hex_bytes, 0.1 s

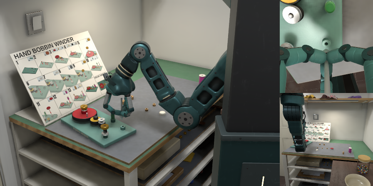R -76 583 1127, 0 100 0, 99 0 13, 1, tips 0 -9 136, 8 4 136, -8 5 136. Base. Camera 664, -1 40 91, 100 2 0

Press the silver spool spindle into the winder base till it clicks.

7F9800811800800800FFF8007FD80F80D806806800800800800800800
